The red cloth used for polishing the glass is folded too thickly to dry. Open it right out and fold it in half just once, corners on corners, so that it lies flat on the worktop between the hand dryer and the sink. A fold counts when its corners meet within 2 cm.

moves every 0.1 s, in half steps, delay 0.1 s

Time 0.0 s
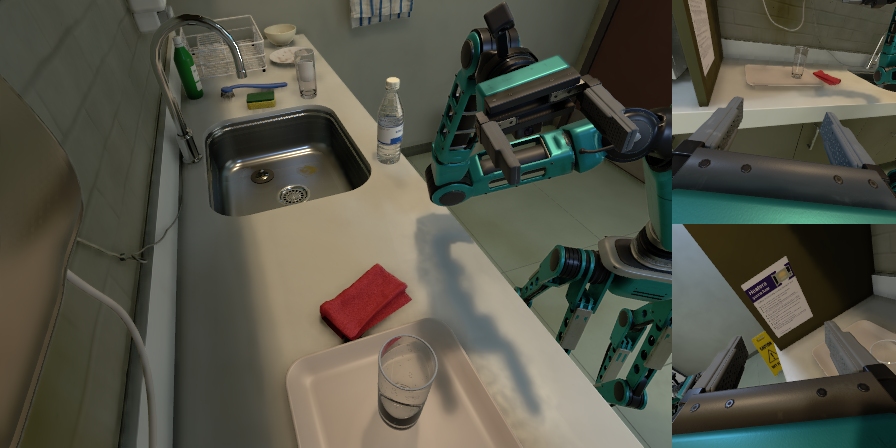C544 R555552329510513401405530494094e550616404 L673603284401511499499505600094e774635326

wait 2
R502500496
R504500492502500503500
R508502487505500504500
R512502482505498504500e495484496
R514504478508498504500e494482495
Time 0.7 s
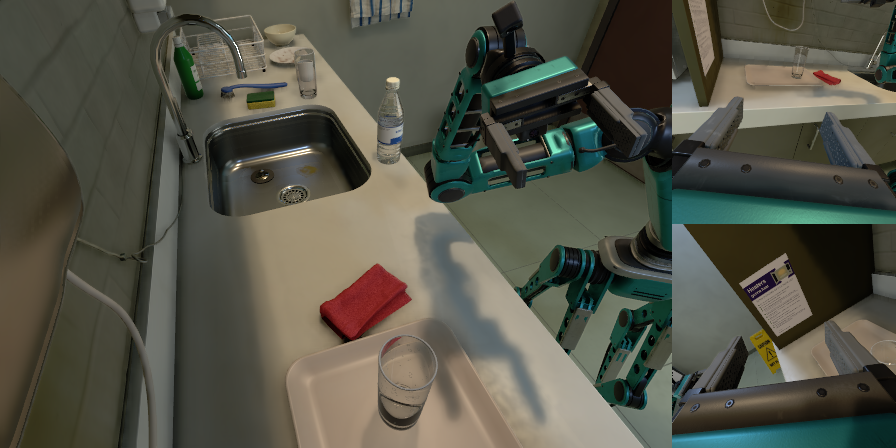C544 R556552327510515402404529495094e550614404 L673603284401511499499505600094e774635326

R514508475510500508500e493476500
R516510474511502509500e492472506
R517512471511502509500e492468506
R514516468514502510500e491466509
R510522469517502510500e492464506
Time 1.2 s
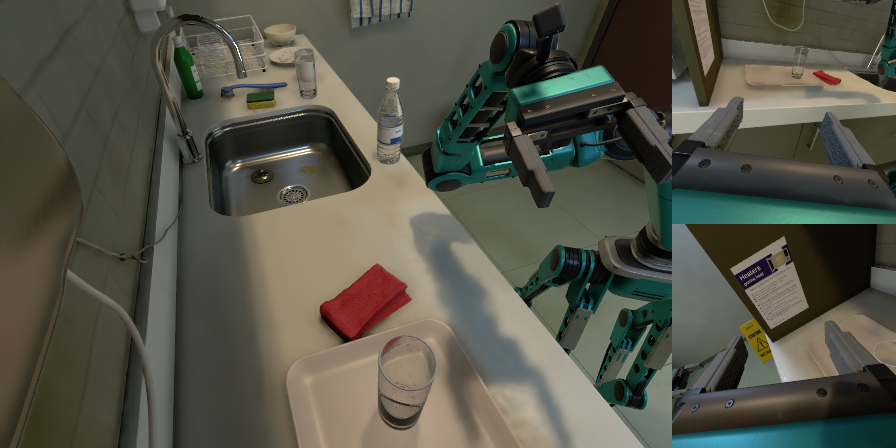C544 R560555319508527404402522498094e548607405 L673603284401511499499505600094e774635326

R505526472517504510500e494462512
R502532474517508510500e495462518
R494536477518510512500e497460519
R486542483520510511500e498460518
R476546490519512509500e501462526
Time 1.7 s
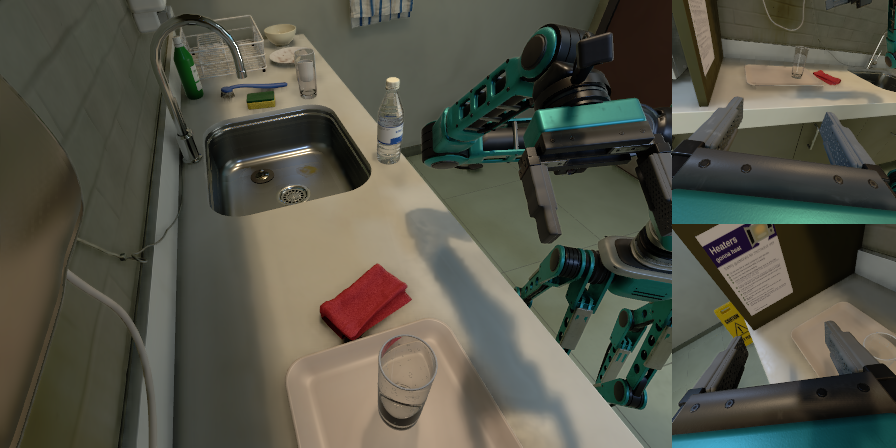C544 R560564312498543410401511507094e546596408 L673603284401511499499505600094e774635326

R468552496519516509500e501464533
R461556503520518508500e508464536
R452558512521520505500e508464536
R444560522519520503500e510464542
R441562531518522505500e513472542
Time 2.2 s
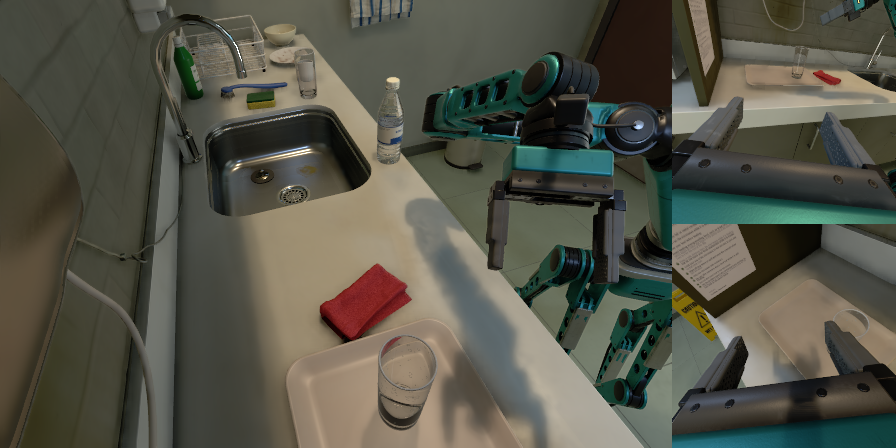C544 R550579313481559421403502524094e547586417 L673603284401511499499505600094e774635326

R438560541517524503500e513482540
R436564547516524499500e515486543
R436568555515524497500e518490543
R440570561515524497500e520494542
R447568564514524495500e520500542
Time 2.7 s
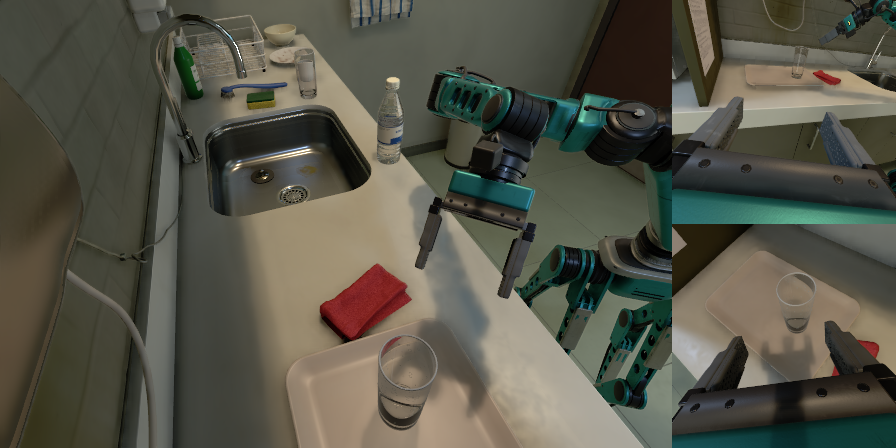C544 R534594324466568435410497543094e552581429 L673603284401511499499505600094e774635326

R451566566513522494500e520500539
R457564567511522492500e521502541
R463562565509520491500e521502534
R469558561507518493500e520508532
R477554558507516493500e519512531
